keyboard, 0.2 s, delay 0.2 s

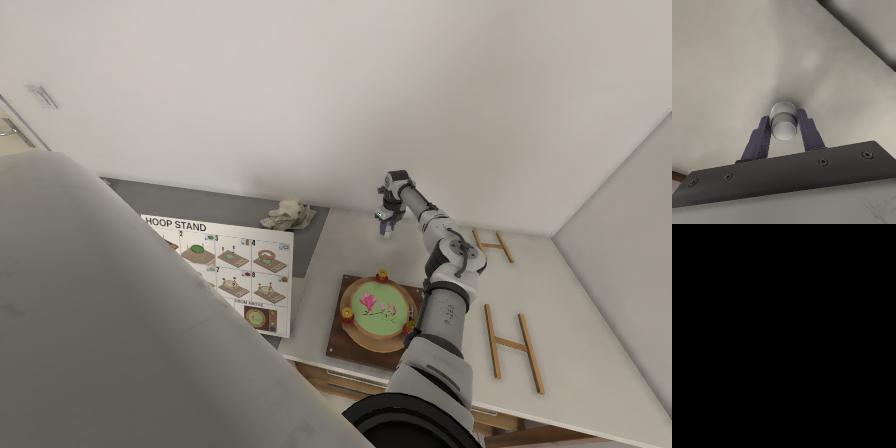R 201 617 634, 1 100 0, 84 -1 54, 36. Base. Camera 650, 0 68 73, 100 0 0

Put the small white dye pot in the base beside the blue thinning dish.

> d1 r27 s6 x10
